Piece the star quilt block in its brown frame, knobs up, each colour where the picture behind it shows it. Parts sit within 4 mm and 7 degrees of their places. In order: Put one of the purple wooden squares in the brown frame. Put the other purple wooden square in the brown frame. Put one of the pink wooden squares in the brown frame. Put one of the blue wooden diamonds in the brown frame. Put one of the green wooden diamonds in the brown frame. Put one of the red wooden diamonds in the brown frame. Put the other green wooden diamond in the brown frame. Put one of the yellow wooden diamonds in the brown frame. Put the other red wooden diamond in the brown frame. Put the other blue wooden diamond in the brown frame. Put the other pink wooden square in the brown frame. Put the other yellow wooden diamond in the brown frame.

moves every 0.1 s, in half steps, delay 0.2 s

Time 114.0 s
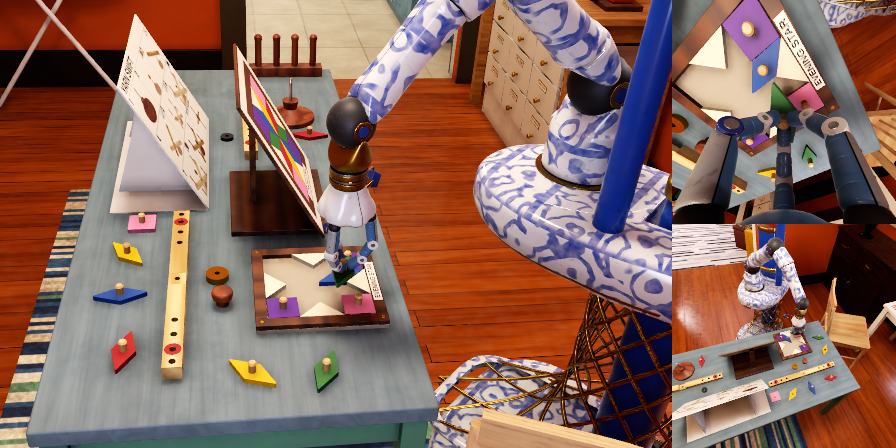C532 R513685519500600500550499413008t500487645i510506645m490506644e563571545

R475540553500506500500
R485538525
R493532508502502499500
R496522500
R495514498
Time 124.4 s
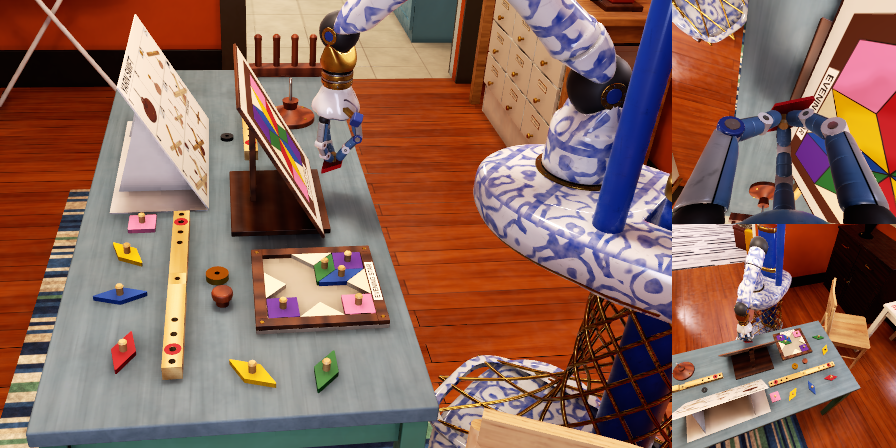C532 R508679597499600501400499504007t500488645i510506645m490506645e561567566

R492496370499452498500
R487500368499450498500
R478506373499450498500
R470516383499454498500e507508463
R455530399497456499500e490524467
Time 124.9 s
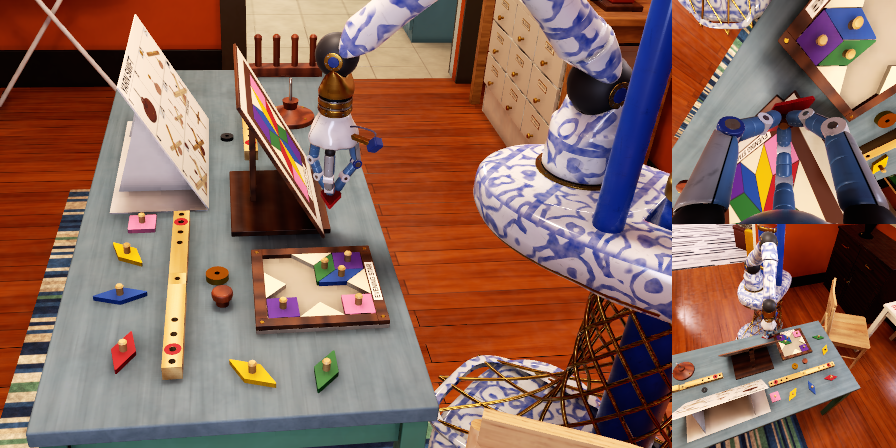C532 R507677561500600501409500459007t500488645i510506645m490506645e566565553

R446546417498460501500
R452560443498464501500
R468564467498470501500
R481552485498482501500
R491538495
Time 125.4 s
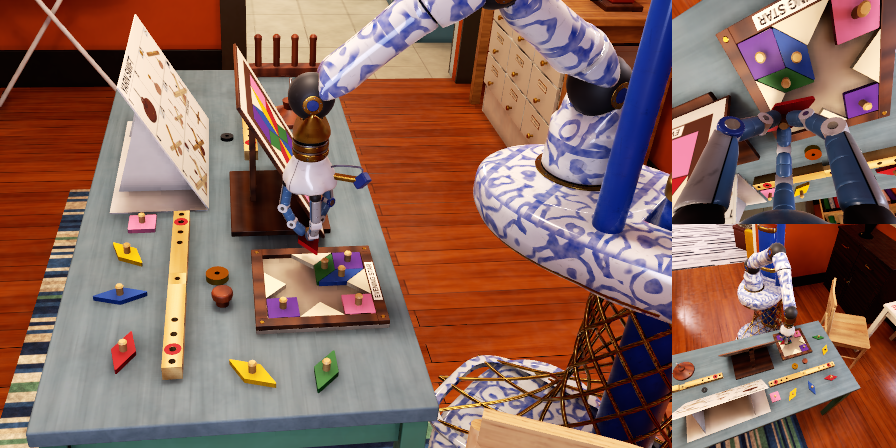C532 R499684537501600501430501429007t500488645i510506645m490506645e559577544

R496524500498498501500
R496514500
hold
R496504500
R496504500
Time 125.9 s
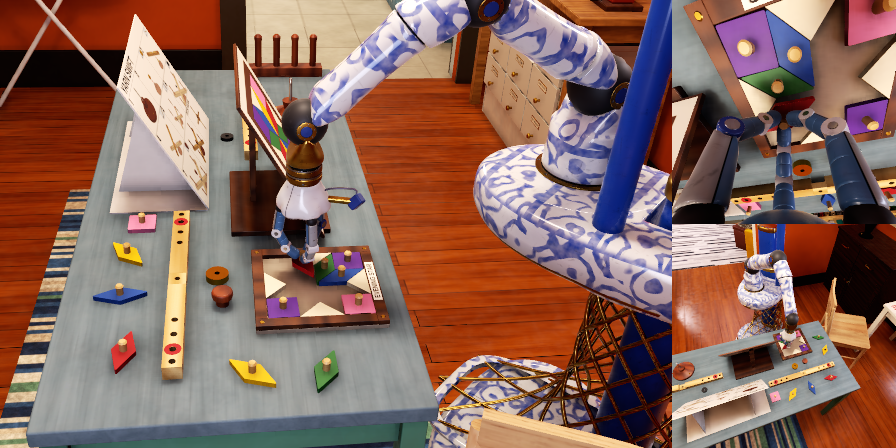C532 R496694534500600500439500421007t500488645i510506645m490506645e555583543

hold
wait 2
Ri493494496
R496504497
hold
hold
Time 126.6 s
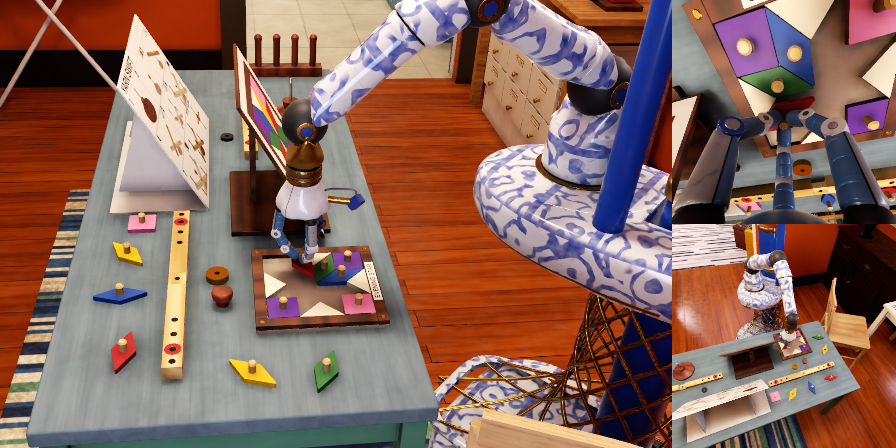C532 R496694534500600500439500421007t500488645i510506645m490506645e555583543

hold
R497504495500498500500
R498506492500494500500
R499508494
R496510497
R495510498m507496497
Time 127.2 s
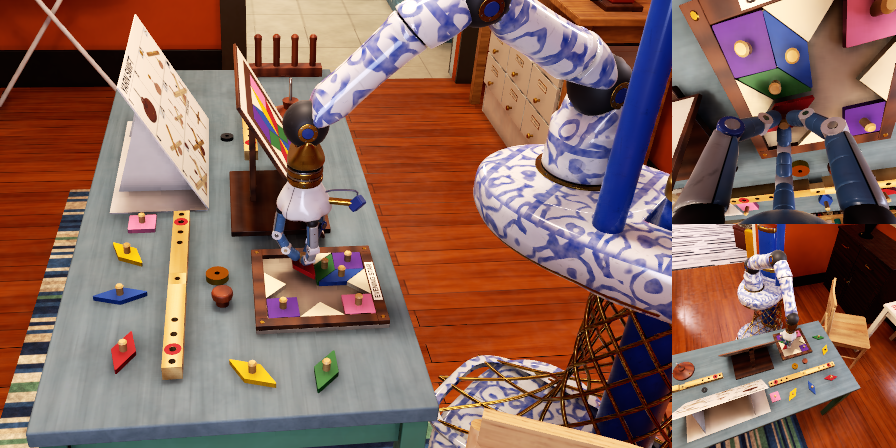C532 R496695534500600500440500420008t500488645i510506645m490506645e555583543

R496512500
R498514501
R500514500
R497512499
hold
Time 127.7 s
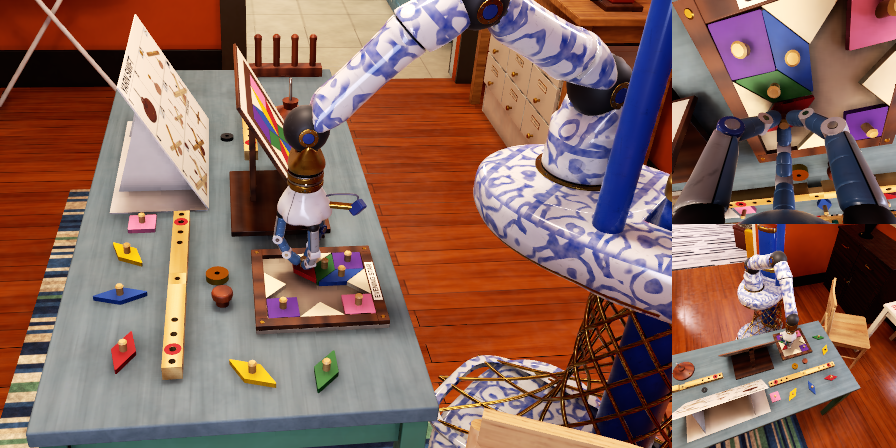C532 R497697533500600500441500420008t500488645i510506645m490506645e554584543

R496506500
hold
hold
Rt500505497i494496496m505496497
Rt500502499i498499499m502499499
Rt500499500i501500500m499500500
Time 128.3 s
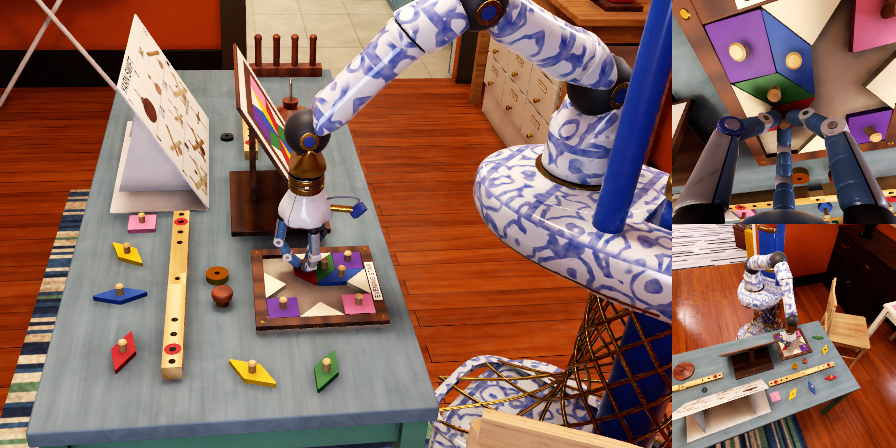C532 R497698533500600500441500420008t500488645i510506645m490506645e554584543

Rt500499500i501501500m499501500
Rt500498500i502501500m498501500
Rt500498500i502501500m498501500
Rt500494500i505503500m495503500
Rt500491501i508505501m492505501
hold
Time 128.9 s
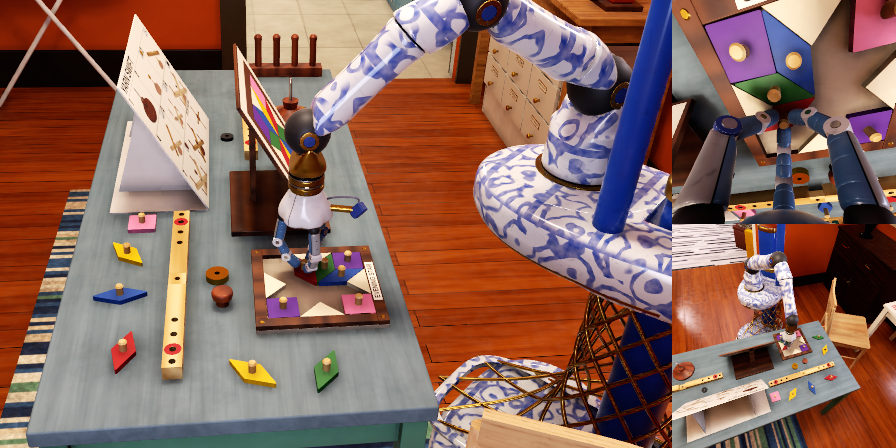C532 R497698533500600500441500420014t500485646i513507646m487507646e554584543

Ri505503501m495503501
Rt500498500m497502500
hold
R496500500t500499500i501501500
R496492500
R496480495
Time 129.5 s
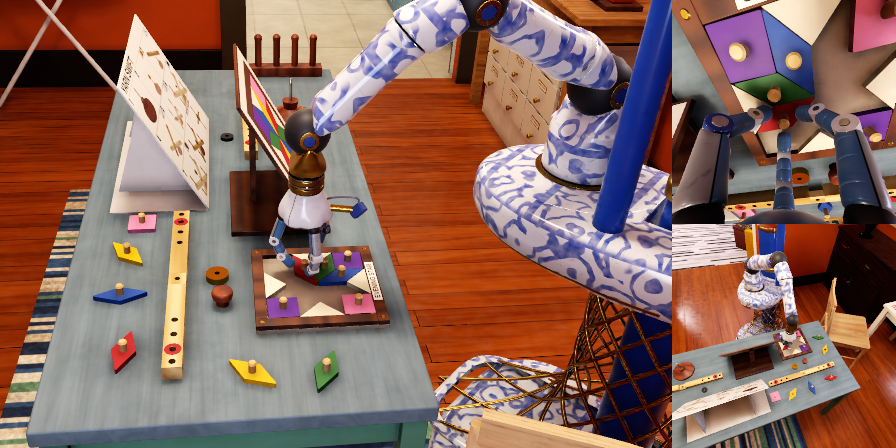C532 R497698533500600500441500420032t500476647i520512647m479512646e554584543

R498468483502496499500
R501460466502494499500
R507468437500492500500
R511480408500490500500
R513492391500486500500
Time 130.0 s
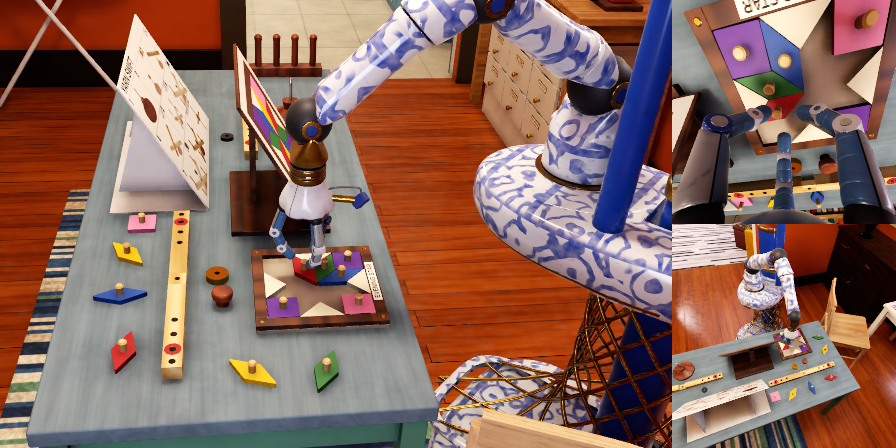C532 R498691530500600500443500418033t500475647i521513647m479513646e557581542

R517500380500486500500e535498449
R515504377500486500500e534506448
R516506374499486498500e531512449
R517508380499486498500e527514455
R516512387498488501500
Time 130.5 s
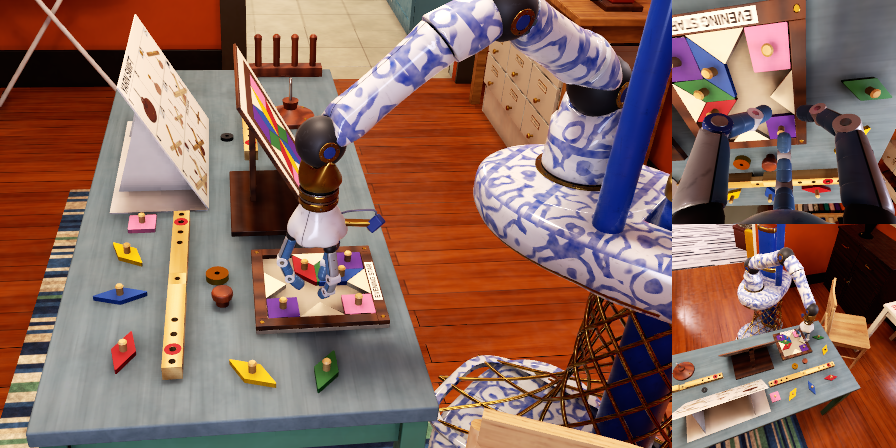C532 R503687501500600501453500412033t500475647i521513647m479513646e562585529

R511518405498490501500
R504522427498492501500
R501524453498494501500
R498522474
R496518487500498500500
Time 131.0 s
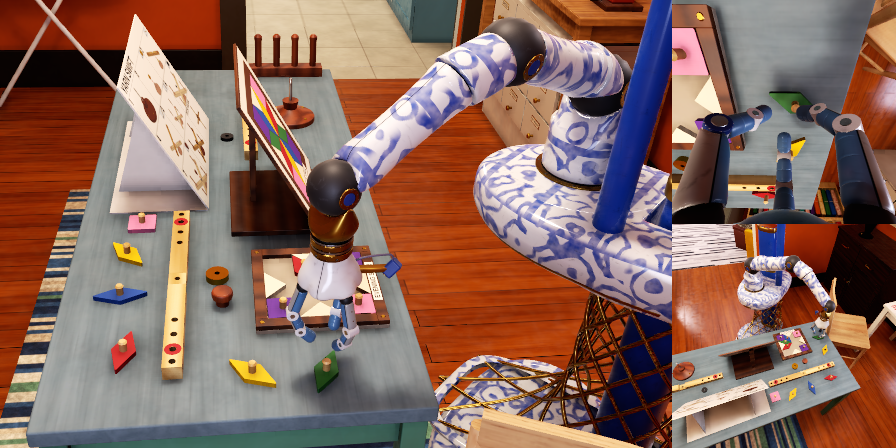C532 R508690475500600500462500408033t500475647i521513647m479513646e564597518

R494512492
hold
hold
hold
R495518498t500506500i495497500m504497500
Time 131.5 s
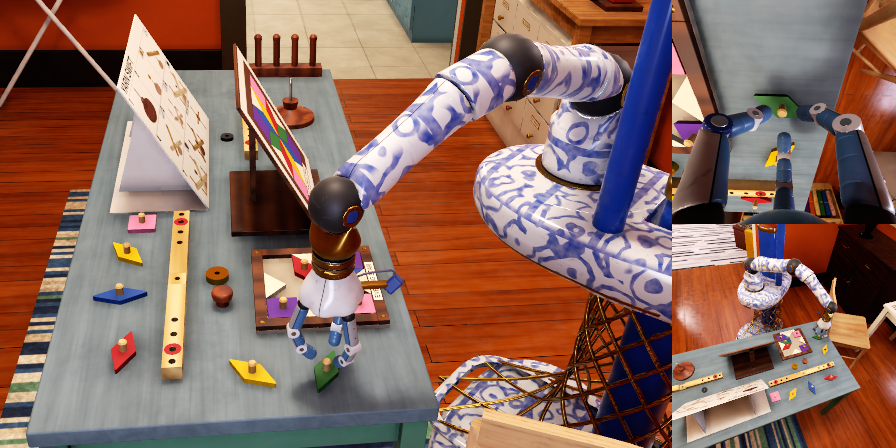C532 R509693472500600500464500407033t500475647i521513647m479513646e564601516

R496530500t500511500i491494500m509495500
R496532500t500511500i490494500m510494500
R495528498t500502499i497498499m502499499
R494518496t500506498i493496497m507496497
R494510496t500502500i498499500m503498500
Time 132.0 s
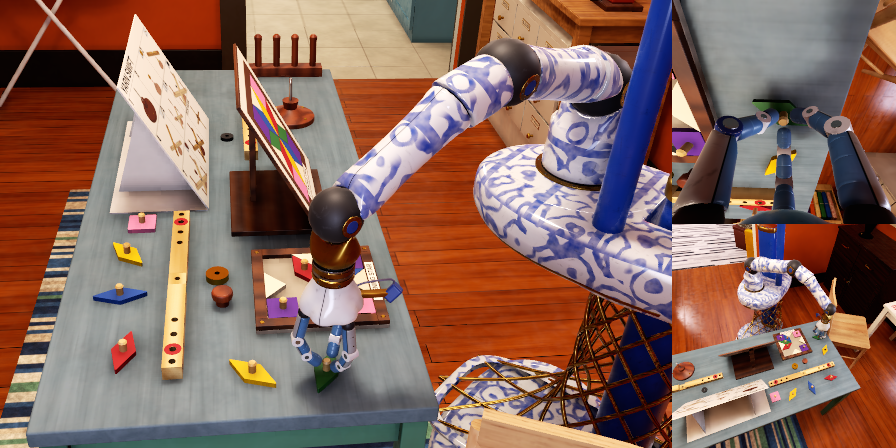C532 R509698472500600500464500407014t500486647i513508647m486508647e563602516

Rt500503499i496498499m503498499
Rt500505498i493496497m506496497
Rt500508496i490494494m510494494
R494504496m509495495
hold
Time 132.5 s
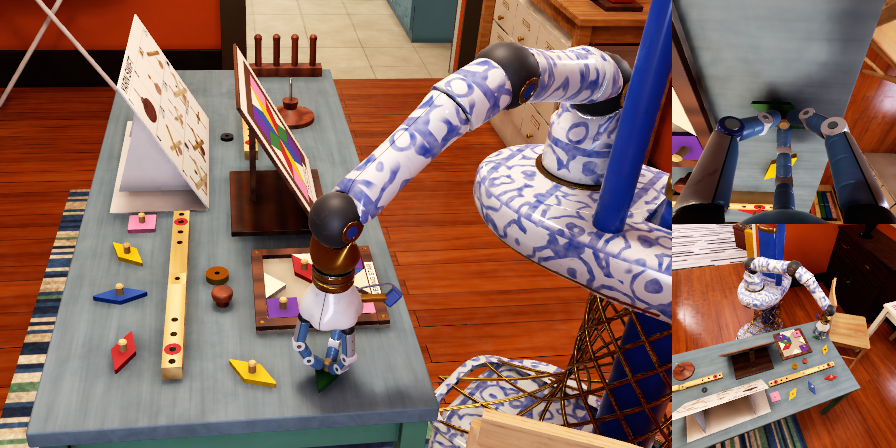C532 R509700472500600500464500407009t500488646i510506646m489506645e563604516

hold
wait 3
R496490495
R495476498
R490460512
R485452529
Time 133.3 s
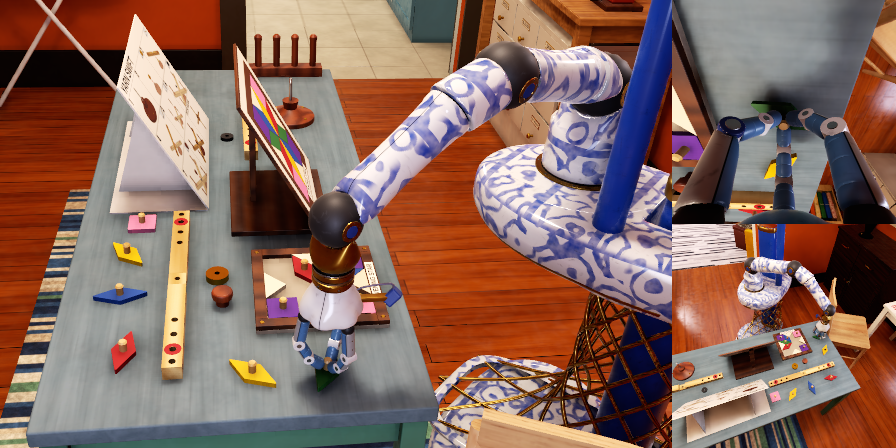C532 R509699472500600500464500407008t500488646i510506645m489506645e563603516

R483456557499498498500
R478464582
R473476600e510420548
R471490610502498499500
R473504604
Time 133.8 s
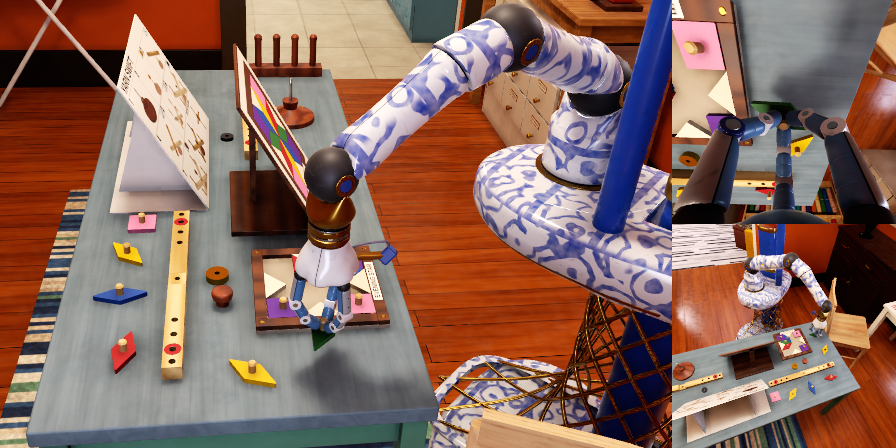C532 R506687484500600499465499407008t500488645i510506645m489506645e563590523

R475514590502498499500
R482528564
R488538539
R491538518
R494528505
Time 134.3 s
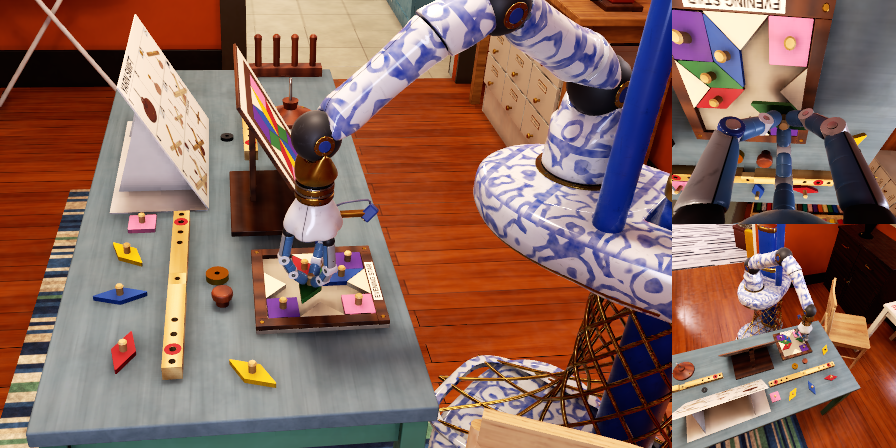C532 R501688509500600499466499406008t500488645i510506645m489506645e560583534

R496518500
R496510497
R495506498
hold
R495504498
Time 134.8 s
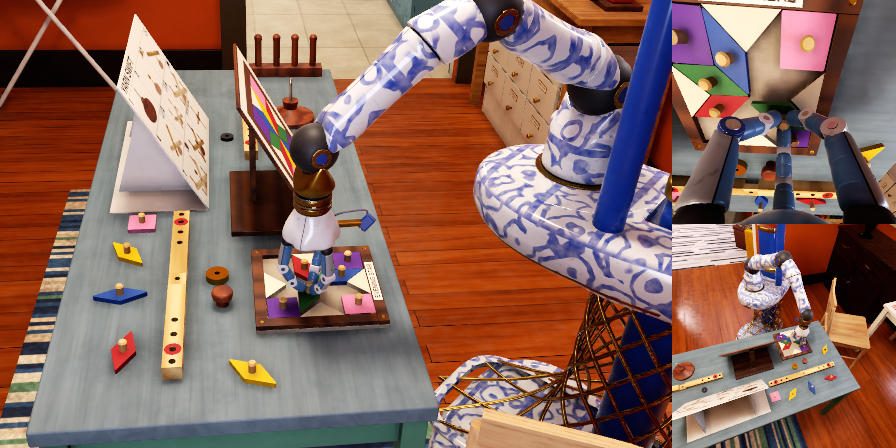C532 R500694512500600500466500406008t500488645i510506645m489506645e558585534

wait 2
R496506502
R496508506m510496495
R495508504
R496510500
R495512498
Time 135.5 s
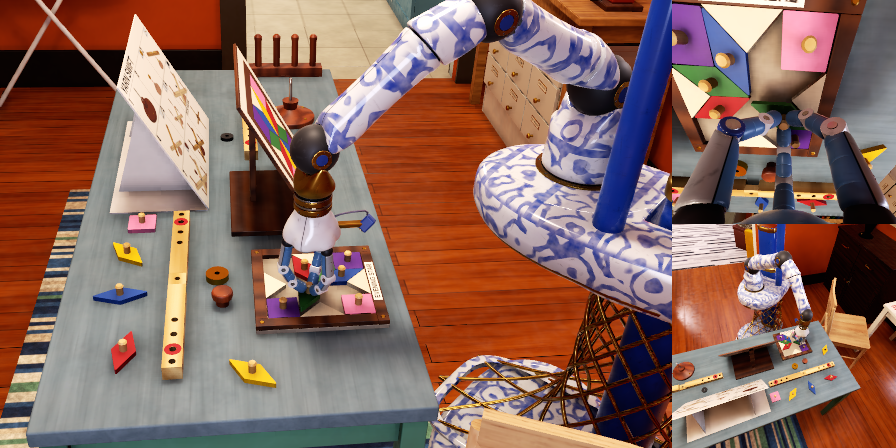C532 R500695512500600500466500406008t500488645i510506645m489506645e557586535

R495514498
R496514495
R494514492
R495512494
hold
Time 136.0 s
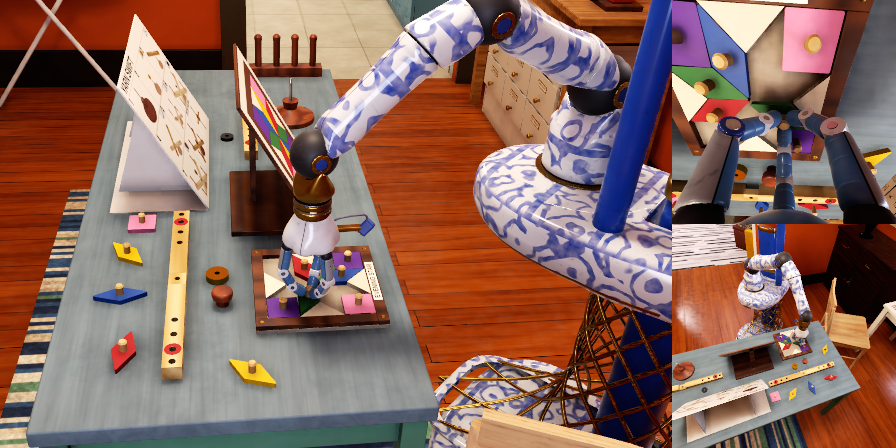C532 R500697512500600500466500406007t500488645i510505645m489506645e557587534

hold
R495504498
hold
hold
Rt500505498i493497497m507496497
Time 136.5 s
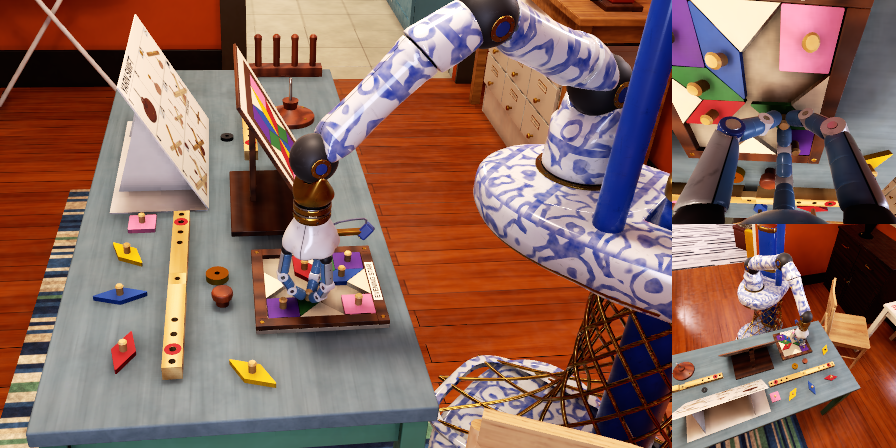C532 R500698512500600500466500406007t500488645i510505645m489506645e556588534

Rt500502499i498499499m502499499
Rt500499500i501500500m499500500
Rt500499500i501500500m499501500
Rt500498500i502501500m499501500
Rt500498500m498501500
Rt500494500i505503500m495503500
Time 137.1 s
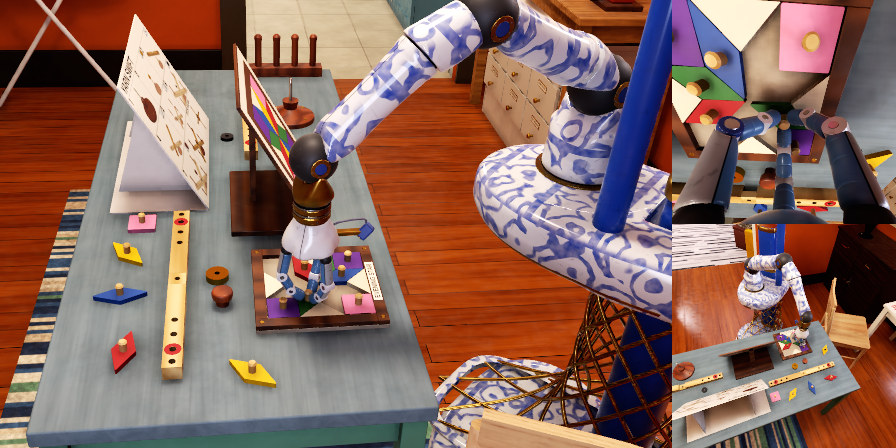C532 R500698512500600500466500406011t500487646i512506646m488508646e556588534

Rt500490500i508505500m492504500
Rt500491501i508505501m493504501
hold
hold
hold
Rm499500500
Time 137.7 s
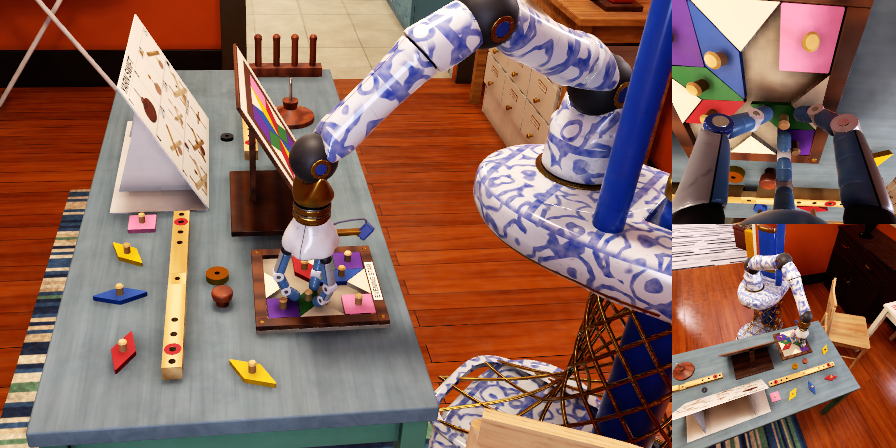C532 R500698512500600500466500406030t500476646i520511646m480512646e556588534

R496500497
R495498498
hold
hold
hold
R497498499
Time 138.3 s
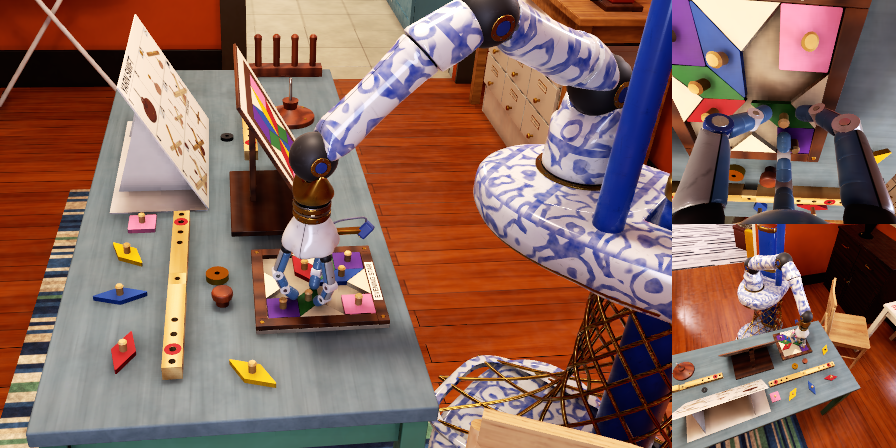C532 R500697512500600500466500406032t500476647i521512646m479512646e557588534

R497486499e516458501
R495470498e515442499
R495458498e514432502
R495456498e515430504
R496464497e513436505
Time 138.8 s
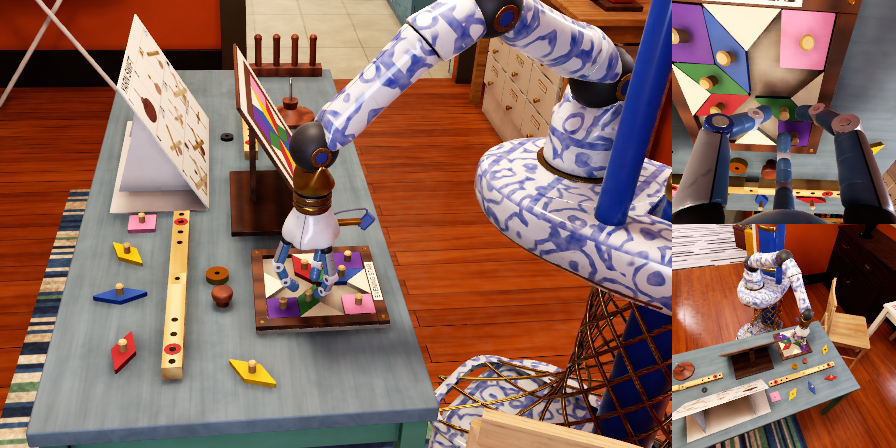C532 R500692512500600500466500406032t500476647i521512647m479512646e557584534

R495478498e511446504
hold
hold
hold
hold
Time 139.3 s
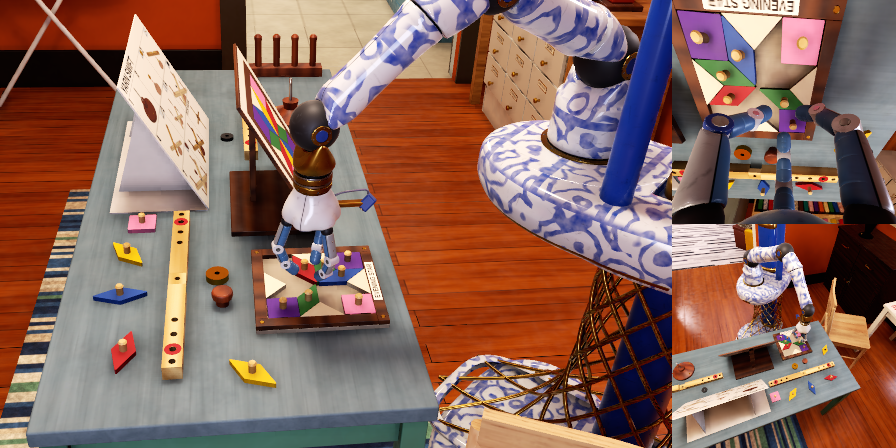C532 R500685512500600500466500406032t500476647i521512647m479512646e557575534

hold
B501500502
B504501508
B509501519
R495504498 B514502531
B519503542
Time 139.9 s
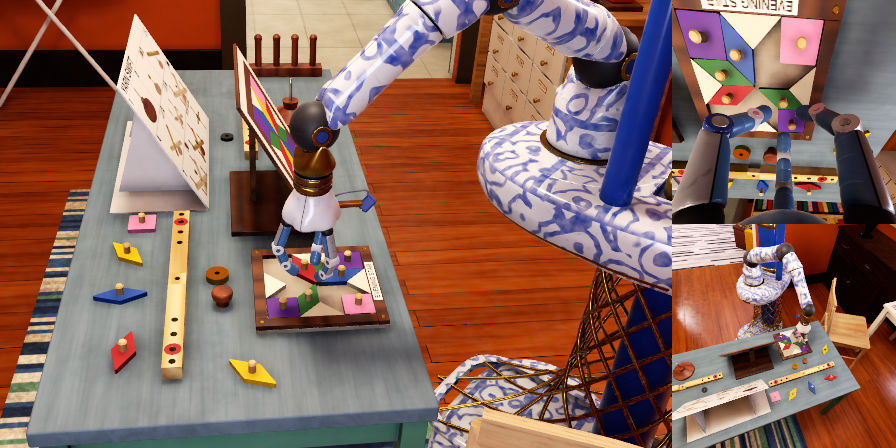C532 R500685511500600500467500406032t500476647i521512647m479512646e556575533

B524504551
B528505559
B531506567
B533506574
B535507578
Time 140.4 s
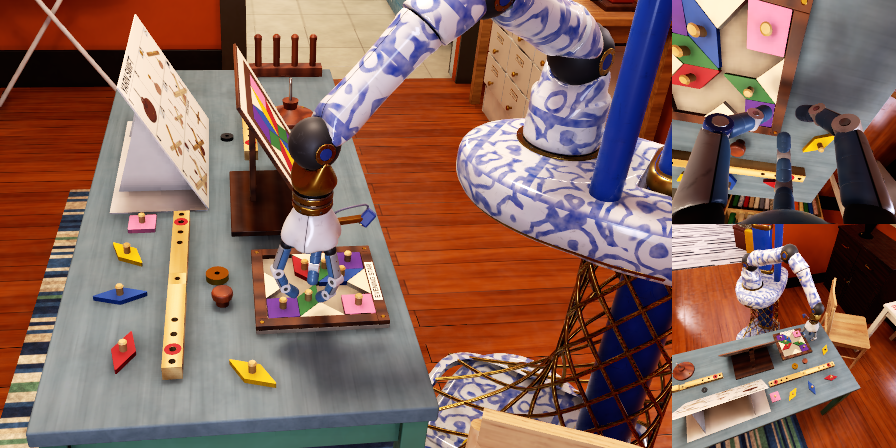C532 R501685497500600500480500402032t500476647i521512647m479512646e553575527

B537507579
B537507580
B536507578
R497500508499500498500 B536509579
B533505570
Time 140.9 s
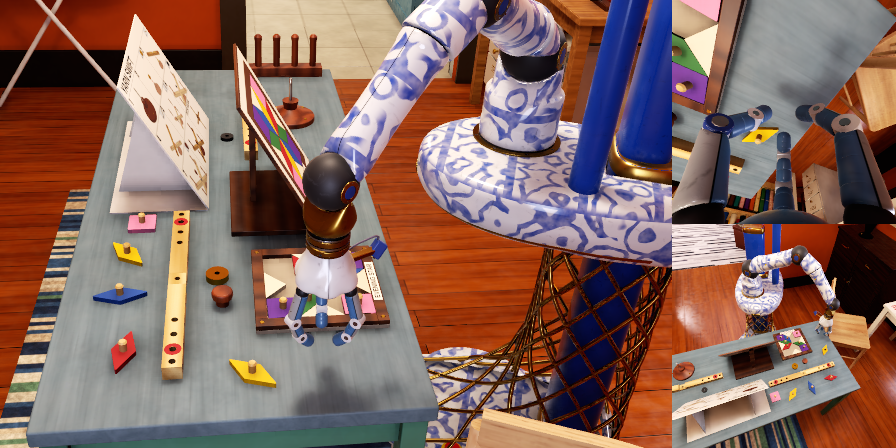C532 R507685472500600500508500400032t500476647i521512647m479512646e549575515

B530504563
B525505555
B521504547
B516502536
B512501525
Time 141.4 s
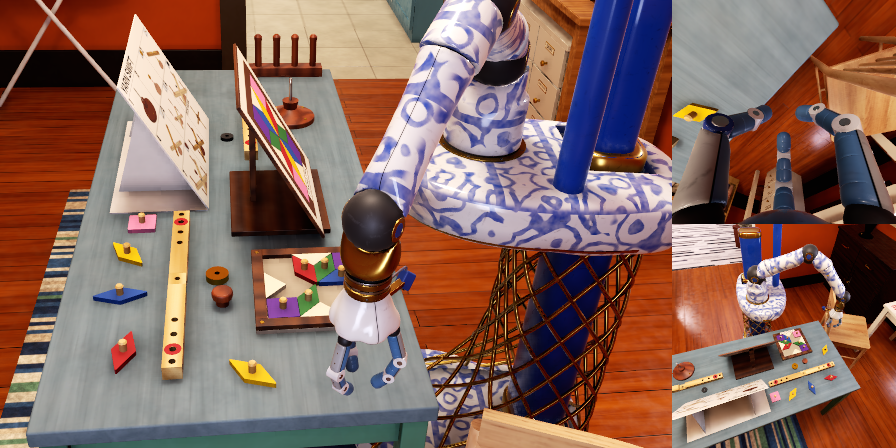C532 R521685448500600500536500407032t500476647i521512647m479512646e548573503

B507500513
hold
hold
hold
hold
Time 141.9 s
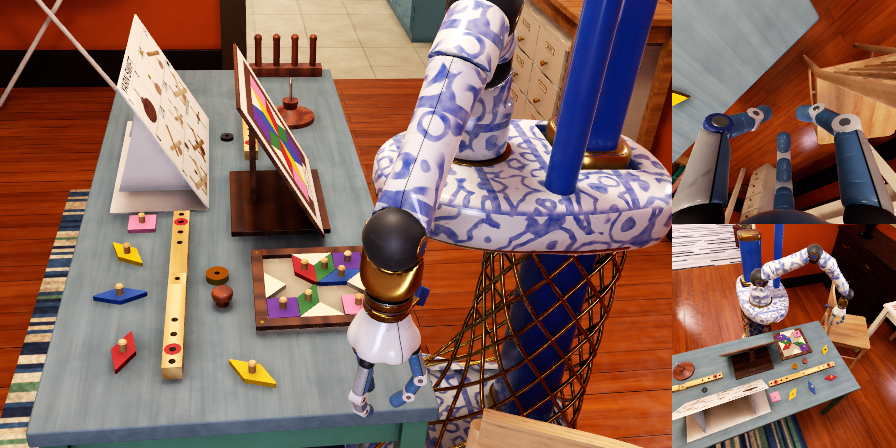C532 R526685441500600501543500410032t500476647i521512647m479512646e549573499

hold
hold
R485502510500496500500
R468504520500492500500
R446506535500486500500
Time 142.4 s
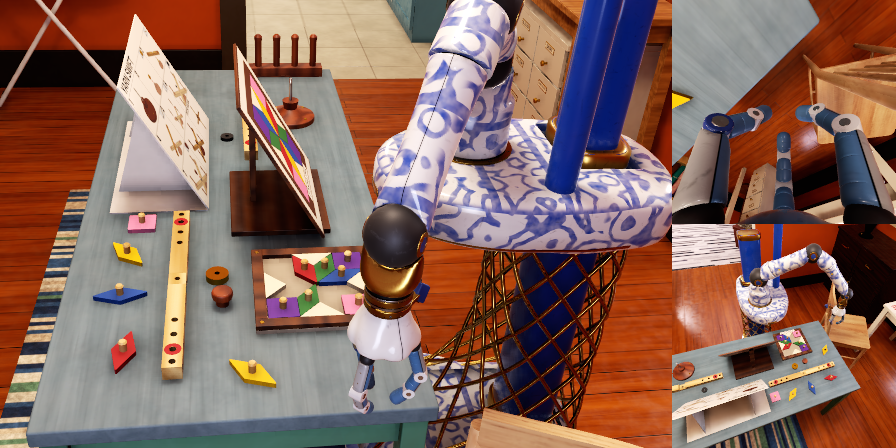C532 R526685442500600500543500410032t500476647i521512647m479512646e549573500

R428508549499480498500
R409508560499474498500
R397510566502470499500
R395512567500470500500
R398514565500470500500
